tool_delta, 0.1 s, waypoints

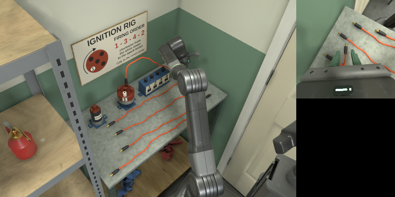R 249 1021 1086, 42 90 -10, -24 1 -97, 33. Camera 1099, 1 74 67, 100 -1 0

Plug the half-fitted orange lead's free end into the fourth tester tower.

R500500503500500500500
